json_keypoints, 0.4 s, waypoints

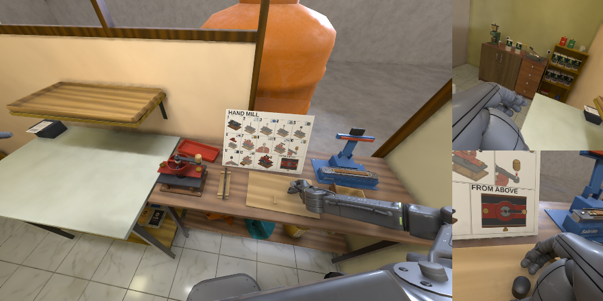R 451 -379 26, 38 27 -89, 58 -82 0, 41, tips 12 13 105, 20 66 106, 5 66 106, -8 34 55, -18 32 50. L 398 420 482, 79 25 -56, 30 -95 0, 81, tips 13 10 103, 18 -89 104, 3 -89 105, -11 -90 102, -24 -88 86. Base. Head -9 46. Camera 132 -13 667, 69 -10 -72, -15 -99 0
{"right": {"points": [405.7, -411.4, 132.9, 433.3, -354.6, 26.4, 468.3, -404.4, 26.3], "thumb": [12.2, 12.6, 104.8], "index": [20.0, 66.0, 105.6], "middle": [4.7, 66.1, 105.8], "ring": [-8.5, 33.9, 55.3], "little": [-18.2, 32.3, 50.3]}, "left": {"points": [303.3, 389.6, 548.9, 413.4, 371.6, 481.8, 383.1, 467.5, 481.8], "thumb": [12.6, 10.3, 103.3], "index": [17.8, -89.0, 104.3], "middle": [3.3, -89.5, 105.3], "ring": [-10.6, -90.1, 102.1], "little": [-23.6, -87.9, 85.7]}, "base": [0.0, 0.0, 0.000], "head": [-0.150, 0.799]}

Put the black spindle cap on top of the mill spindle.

{"right": {"points": [405.4, -411.4, 131.1, 434.3, -356.6, 24.6, 466.7, -402.6, 24.5], "thumb": [12.2, 16.6, 104.8], "index": [20.1, 63.0, 105.6], "middle": [5.8, 62.0, 105.7], "little": [-18.0, 32.3, 50.4]}, "left": {"points": [303.4, 389.7, 549.0, 413.4, 371.6, 481.9, 383.1, 467.6, 481.7]}, "base": [0.0, 0.1, 0.000]}
